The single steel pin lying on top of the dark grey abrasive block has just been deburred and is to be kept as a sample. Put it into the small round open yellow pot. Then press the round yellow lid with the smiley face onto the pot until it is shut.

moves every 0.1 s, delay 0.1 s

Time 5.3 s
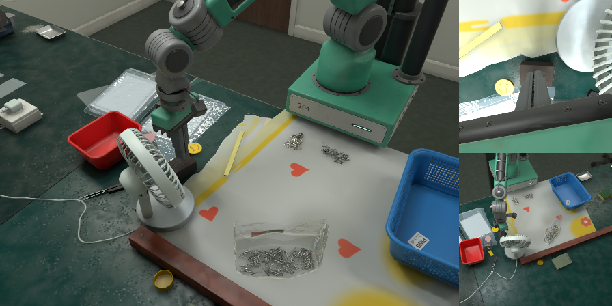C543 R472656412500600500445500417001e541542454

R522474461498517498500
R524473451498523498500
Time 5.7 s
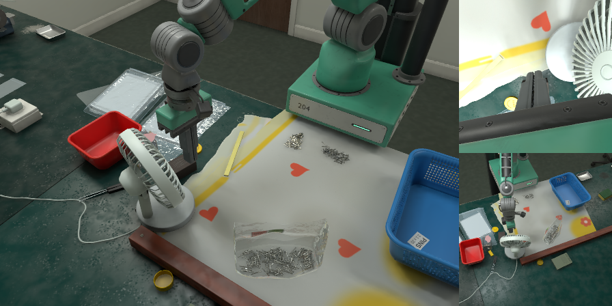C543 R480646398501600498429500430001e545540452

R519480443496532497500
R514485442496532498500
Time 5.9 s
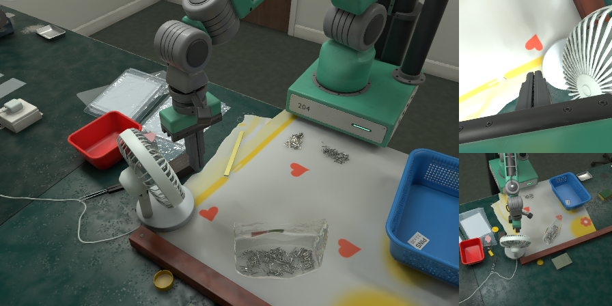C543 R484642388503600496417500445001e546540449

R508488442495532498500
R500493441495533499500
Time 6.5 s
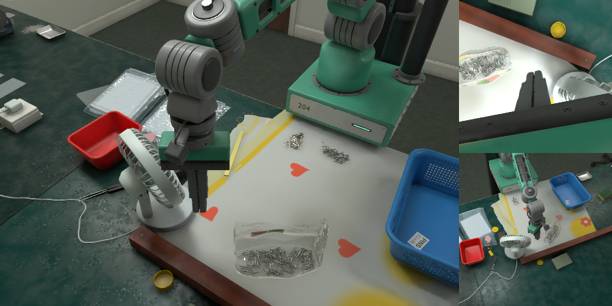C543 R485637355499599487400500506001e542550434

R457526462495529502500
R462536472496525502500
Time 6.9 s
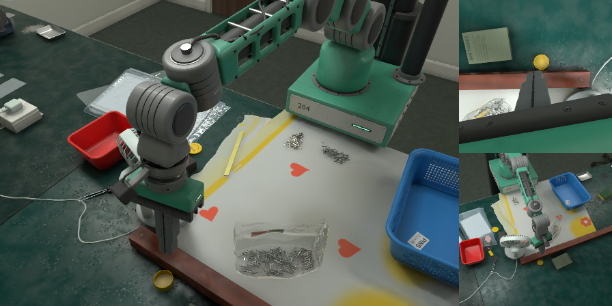C543 R473644341493599484408500540001e534570423

R491530496498509502500
R496516499
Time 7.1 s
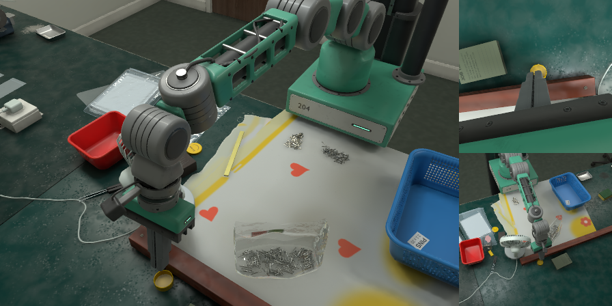C543 R468654337490598483415501552001e532576421

hold
hold
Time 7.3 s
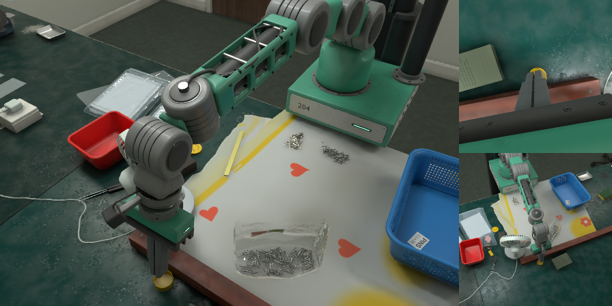C543 R467658337489598483417500555001e533577420

hold
R500500500
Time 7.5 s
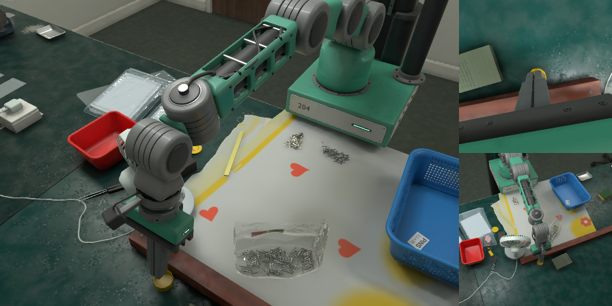C543 R467658337489598483417500555001e533577420

R500504500
R500510500
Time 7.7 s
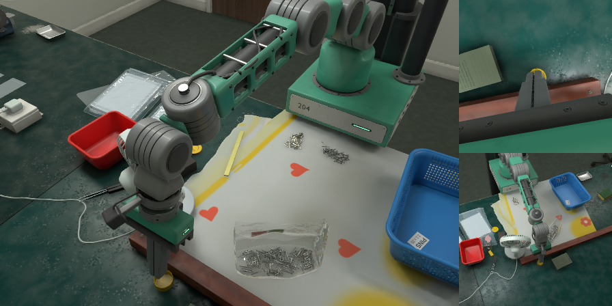C543 R467658337488598482417500555001e533577420

R500516500
R500516500
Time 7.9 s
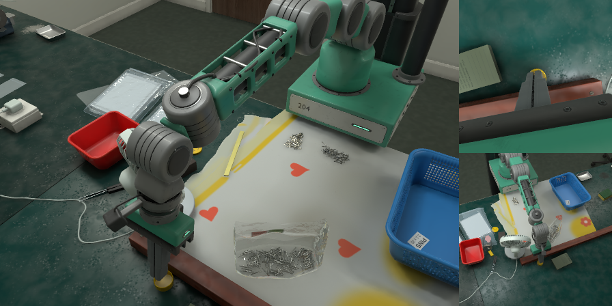C543 R467660337488598483417500555001e533578420

R500513499
R500509499
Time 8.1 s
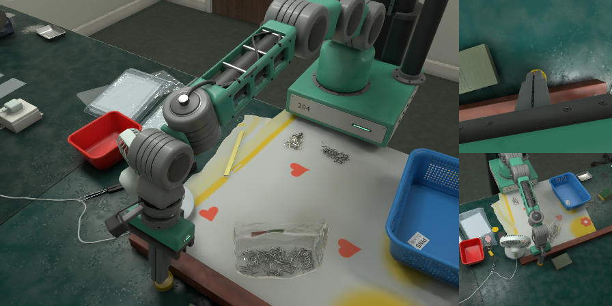C543 R467663337488598483417500555001e532579420

R500506500500500500510
R500502500500500500507
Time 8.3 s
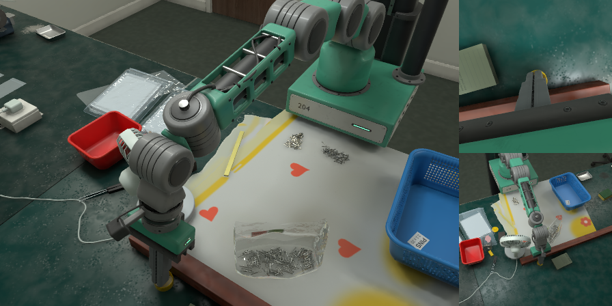C543 R467665337488598483417500555001e532580420

hold
hold
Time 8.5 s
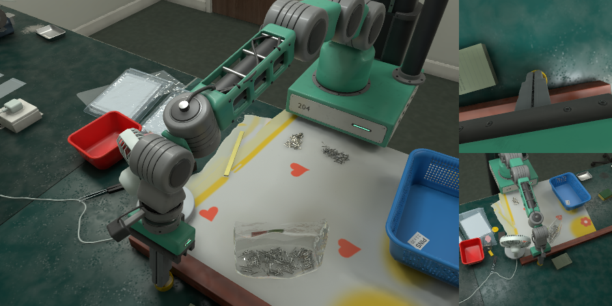C543 R467666337488598483417500555001e532580420

hold
hold
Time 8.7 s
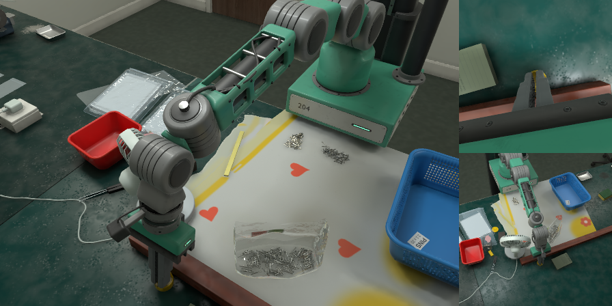C543 R467666337488598483417500555006e532580420

hold
hold
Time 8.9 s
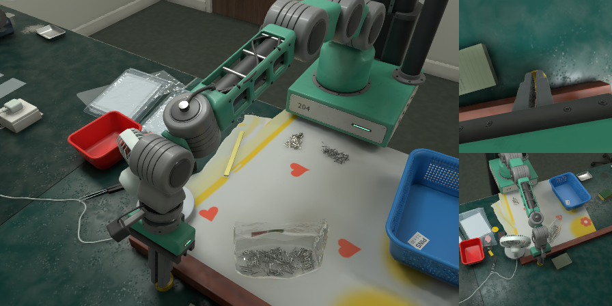C543 R467666337488598483417500555006e532580420

R501490499500498500540
R503479498500496500540
R511463497500491500540
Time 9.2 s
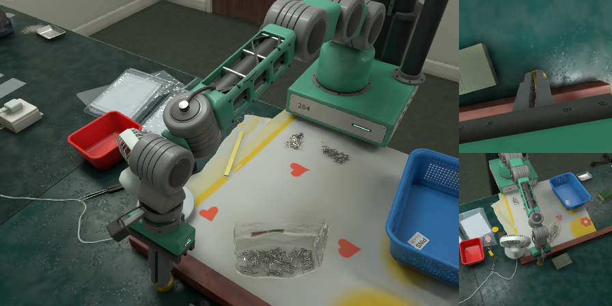C543 R467665337489598483416500555006e532580420

R521456498500487500540
R529451505500483500539
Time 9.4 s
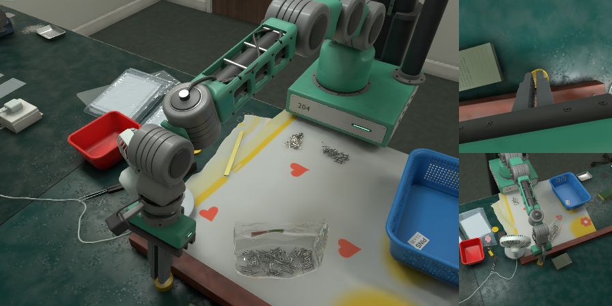C543 R468660336489598482415500552007e533577420

R534454514500481500500
R537459525500479500500
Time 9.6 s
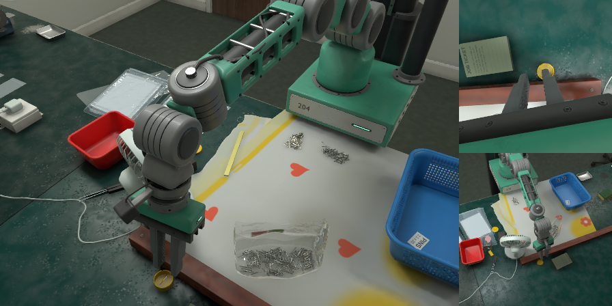C543 R474649336491598481409500541029e536569423

R537466534500477499500
R534474544500475499500
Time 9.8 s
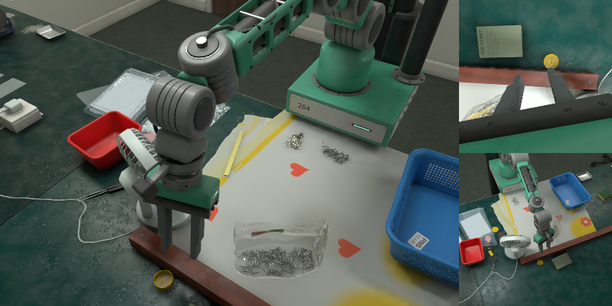C543 R479643339492598480405499532043e540558428

R530481551500474499500
R526489556500472499500
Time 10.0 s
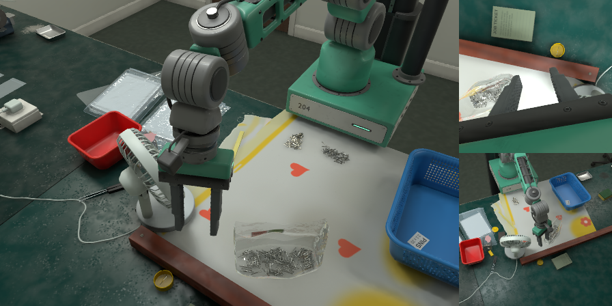C543 R487635348496597478401499513050e544549435

R520494559501472499500
R514501561501471499500
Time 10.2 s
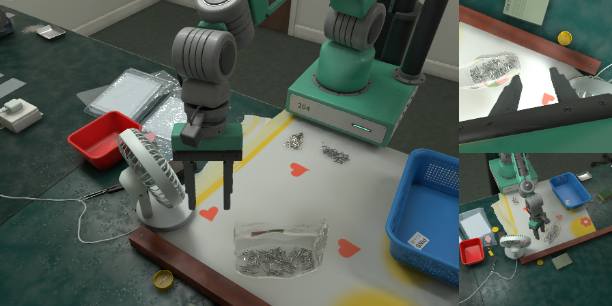C543 R492633358500597477400499495050e548542443

R509506562501471499500
R504511562500472499500
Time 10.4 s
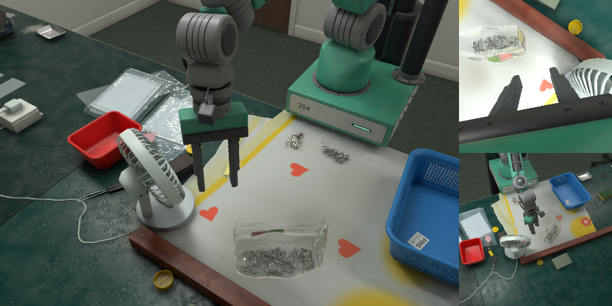C543 R495632370504597478403499476050e551538450

R499514562500472499500
R495517561501472499500
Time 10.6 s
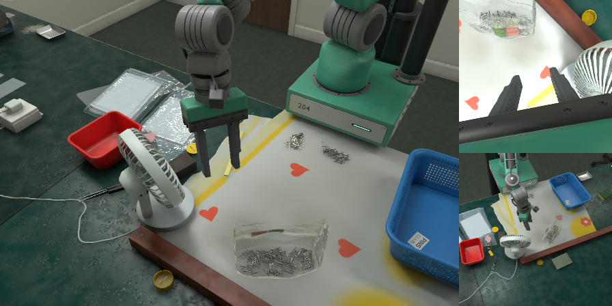C543 R496633378508597478407499463050e552535455

R491520559501473499500
R487523557501474499500
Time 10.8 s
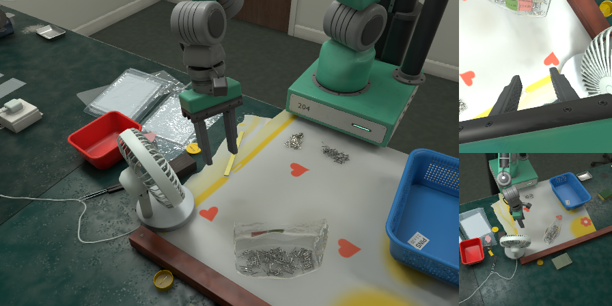C543 R495637393513597480418499442050e552535459

R483524556500476499500
R480526553501478500500
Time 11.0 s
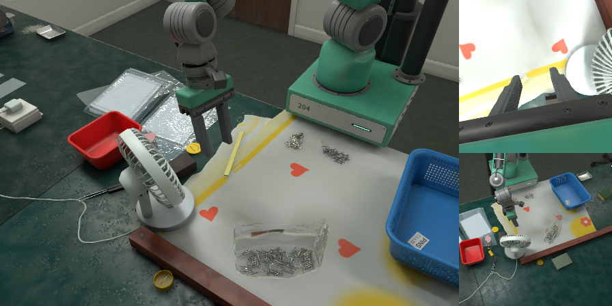C543 R493641404517597483430499429050e550535462

R477528551501480500500
R475528546501483500500
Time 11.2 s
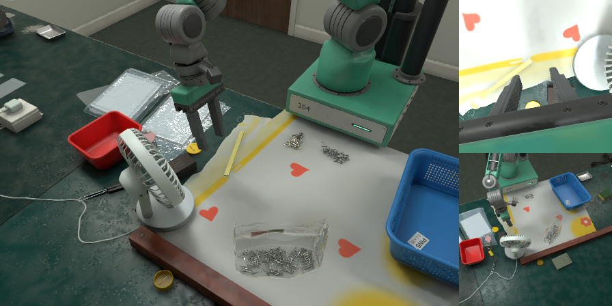C543 R490645412519597485438500421050e546537463

R475527541500485500500
R479523530500490501500
